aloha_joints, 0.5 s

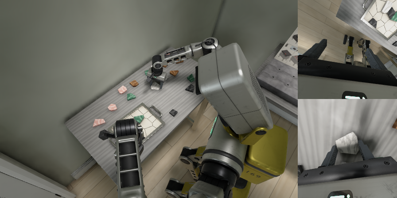R joints 87 51 -108 82 91 -69 -66, 493 -321 821, 0 0 -100, 99 11 0, 59. L joints -28 131 46 121 -54 81 -126, 339 218 1081, 0 0 -100, 0 -100 0, 110. Torso joints 395. Base. Camera 179 394 1766, 26 -51 -82, -89 -46 0
[-0.481, 2.278, 0.808, 2.116, -0.944, 1.414, -2.204, 1.00, 1.517, 0.888, -1.892, 1.426, 1.585, -1.208, -1.144, 0.53, 0.395, 0.000, 0.000, 0.000]

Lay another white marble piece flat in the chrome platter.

[-0.482, 2.276, 0.807, 2.118, -0.946, 1.413, -2.203, 1.00, 1.562, 0.904, -1.881, 1.465, 1.597, -1.254, -1.093, 0.44, 0.396, 0.000, 0.000, 0.000]
